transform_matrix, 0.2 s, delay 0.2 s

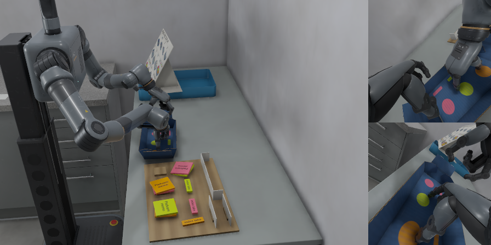R 443 -44 15, -1 2 -100, 14 99 2, 65, tips 17 -11 122, 28 98 126, 6 44 75, -13 40 67. L 457 59 116, -6 -1 -100, -97 24 6, 33, tips 17 -13 110, 27 -80 112, 6 -44 75, -13 -40 67. Base. Camera 454 -1511 909, 6 88 -47, 100 -9 -3
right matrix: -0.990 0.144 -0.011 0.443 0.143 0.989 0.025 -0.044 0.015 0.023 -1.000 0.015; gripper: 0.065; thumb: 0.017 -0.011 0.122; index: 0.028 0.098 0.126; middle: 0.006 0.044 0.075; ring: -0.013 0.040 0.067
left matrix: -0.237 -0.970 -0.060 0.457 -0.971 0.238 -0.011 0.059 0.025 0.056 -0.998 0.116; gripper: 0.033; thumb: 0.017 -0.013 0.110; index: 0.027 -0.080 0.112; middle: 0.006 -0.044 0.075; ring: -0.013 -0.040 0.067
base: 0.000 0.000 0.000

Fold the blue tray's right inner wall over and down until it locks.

right matrix: -0.990 0.140 -0.017 0.442 0.140 0.990 0.011 -0.047 0.018 0.009 -1.000 -0.002; gripper: 0.050; thumb: 0.016 -0.008 0.122; index: 0.027 0.091 0.127
left matrix: -0.056 -0.994 -0.091 0.464 -0.998 0.056 0.003 0.055 0.002 0.091 -0.996 0.112; index: 0.027 -0.080 0.111
